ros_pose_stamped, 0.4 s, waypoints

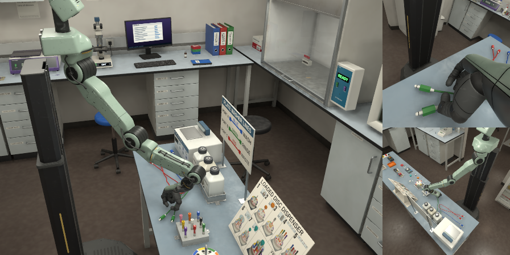R 412 -321 31, -22 -17 -96, -42 91 -7, 8, tips 22 37 128, 24 76 130, 8 52 89, -13 48 80. Base. Camera 93 -1668 1208, 27 85 -46, 95 -30 1
pose: {position: {x: 0.4121, y: -0.3210, z: 0.0309}, orientation: {x: 0.207, y: -0.968, z: 0.062, w: 0.126}}
gripper: {position: 0.0078}
thumb: {thumb_x: 0.0219, thumb_y: 0.0371, thumb_z: 0.1284}
index: {index_x: 0.0236, index_y: 0.0758, index_z: 0.1305}
middle: {middle_x: 0.0083, middle_y: 0.0522, middle_z: 0.0894}
ring: {ring_x: -0.0134, ring_y: 0.0480, ring_z: 0.0799}
base: {forward: 0.0000, left: 0.0000, turn_left: 0.000}

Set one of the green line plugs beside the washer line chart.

pose: {position: {x: 0.3918, y: -0.3257, z: 0.0010}, orientation: {x: 0.211, y: -0.967, z: 0.064, w: 0.129}}
gripper: {position: 0.0081}
thumb: {thumb_x: 0.0219, thumb_y: 0.0370, thumb_z: 0.1284}
index: {index_x: 0.0229, index_y: 0.0756, index_z: 0.1304}
middle: {middle_x: 0.0083, middle_y: 0.0523, middle_z: 0.0888}
ring: {ring_x: -0.0134, ring_y: 0.0480, ring_z: 0.0794}
base: {forward: 0.0001, left: 0.0000, turn_left: 0.000}
